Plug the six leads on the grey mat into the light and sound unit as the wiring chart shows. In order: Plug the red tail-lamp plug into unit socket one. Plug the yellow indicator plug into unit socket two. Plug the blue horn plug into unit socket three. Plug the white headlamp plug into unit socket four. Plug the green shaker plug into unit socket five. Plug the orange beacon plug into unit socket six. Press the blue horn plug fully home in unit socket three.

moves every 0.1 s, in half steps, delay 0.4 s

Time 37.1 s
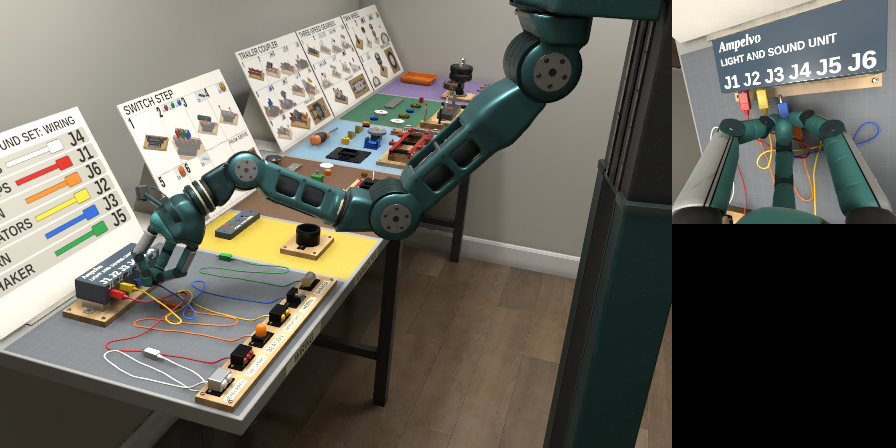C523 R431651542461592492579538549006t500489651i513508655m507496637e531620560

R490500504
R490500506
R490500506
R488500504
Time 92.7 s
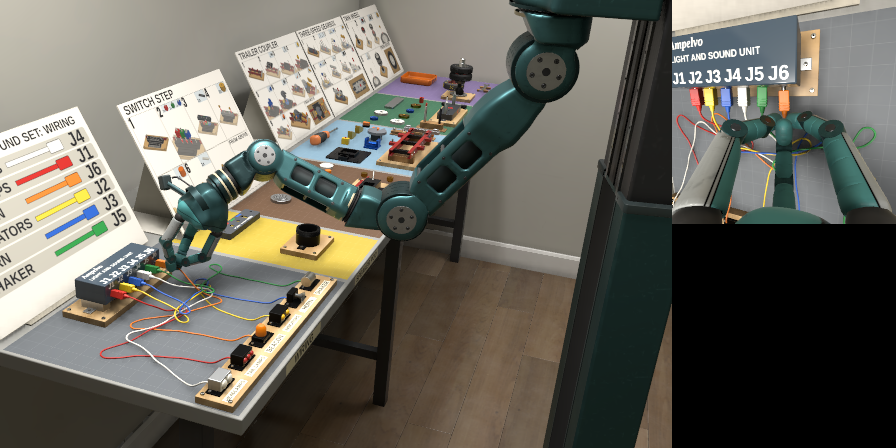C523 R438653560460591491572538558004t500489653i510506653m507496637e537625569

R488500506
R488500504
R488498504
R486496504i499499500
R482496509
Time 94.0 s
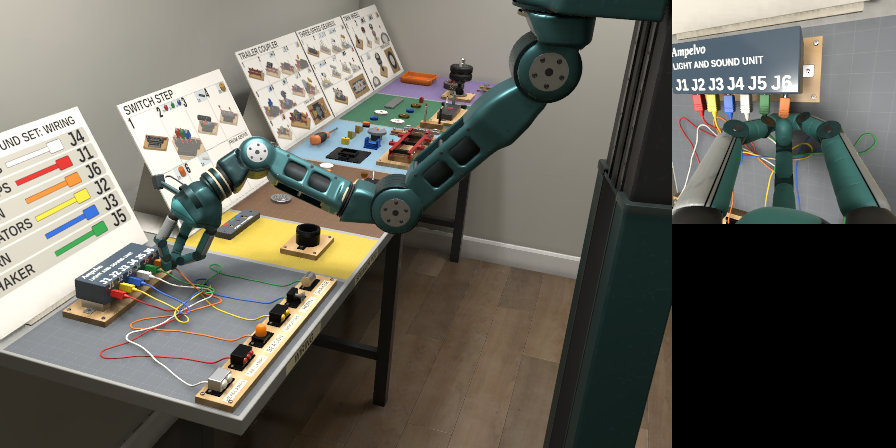C523 R435652561461592490572537559002t500490653i508505653m507496637e533622570

hold
R480498511
R478498513
hold
hold
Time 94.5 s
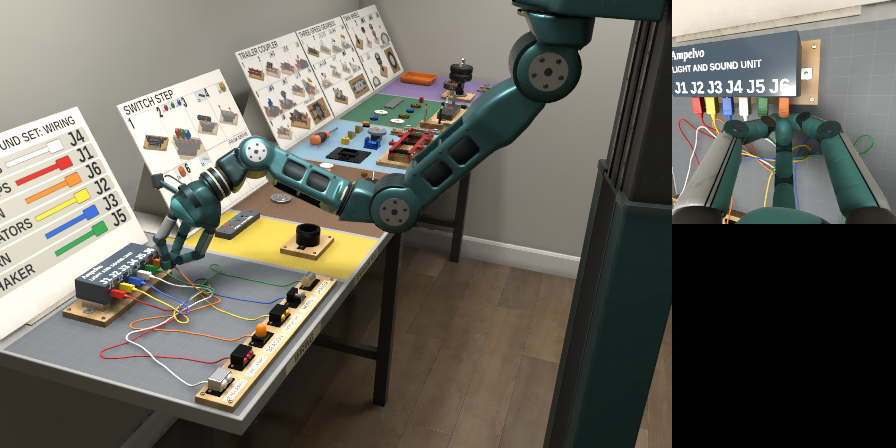C523 R435652561461592490572537559002t500490652i509505653m507496637e533621570

R496494506t500496500i503502499m481511515
R514488500t500489500i509505499m476514515
R528478489t500482500i516509499m473516514
R541470479t500479499i515509500m476514506
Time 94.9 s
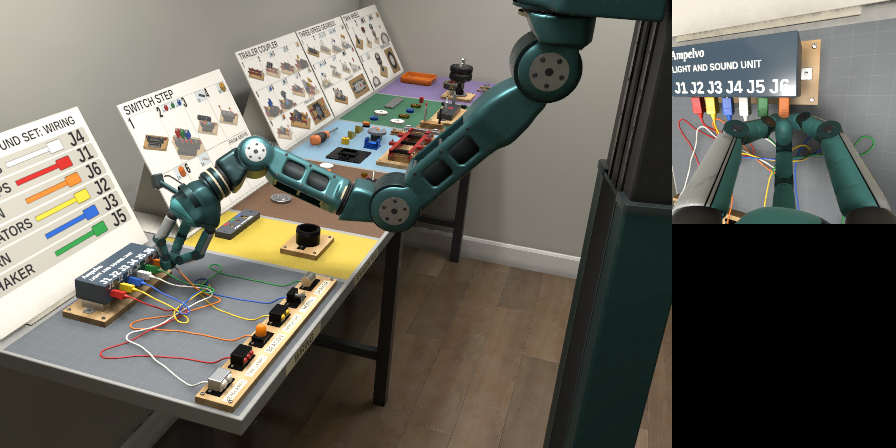C523 R435652561461592490572537559002t500490652i509505653m507496637e533621570

R537456473t500483500i515509501m480512502
R525446473t500486500i514508500m483510500
R509442478t500486500i515509500m484509500
R503442480t500484500i516509500m484509500
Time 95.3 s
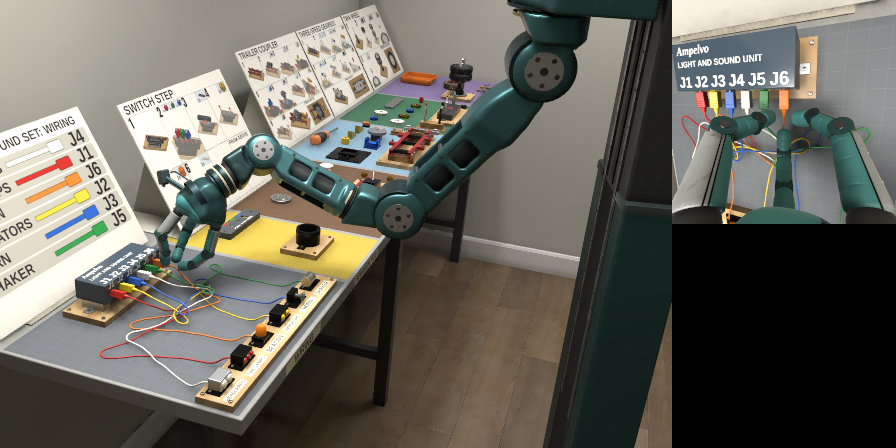C523 R438649561460591491572538558026t500476653i519511652m484509652e536624570

R503440480t500483500i516509500m484509500
R503440480t500483500i516509500m484509500
R503444482t500483500i516509500m484509500
R502456486t500483500i516509500m484509500
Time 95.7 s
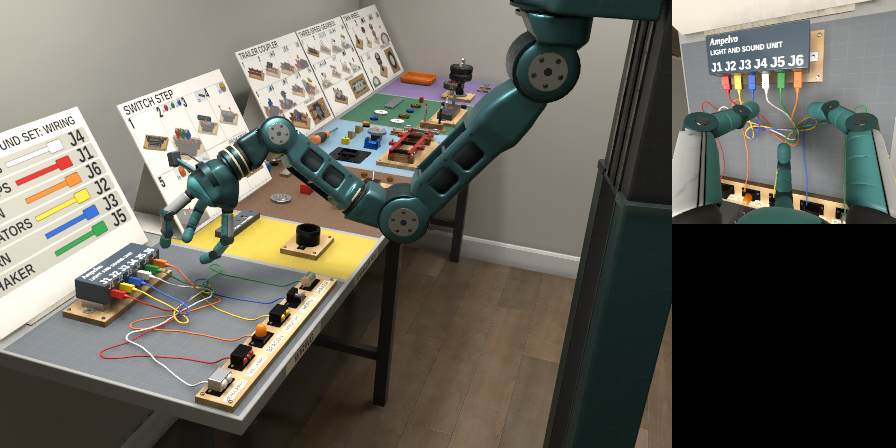C523 R443638555460591491572538558070t500456652i537521653m463521652e537625567

R500474492t500482500i516509500m484509500
Rt500486500i514508499m486508499
Rt500491499
Rt500496500
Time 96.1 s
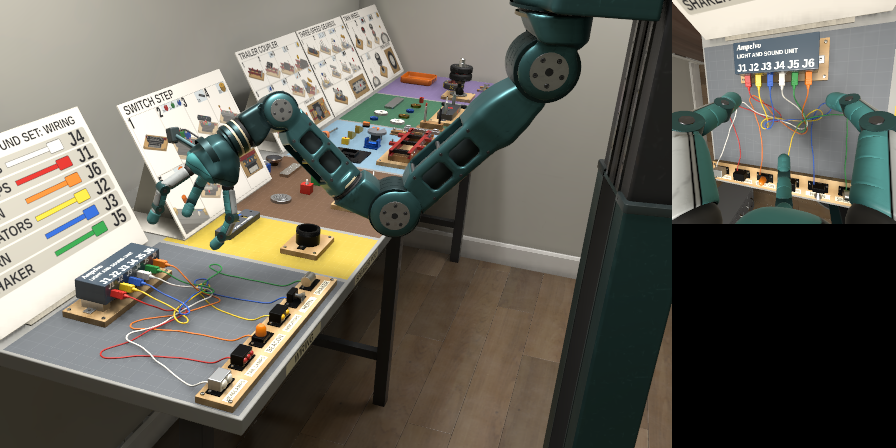C523 R444628552460591491572538558109t500436653i554531653m446531653e532621566

hold
hold
Rt500506500i495497500m505497500
Rt500512503i487493503m513493503
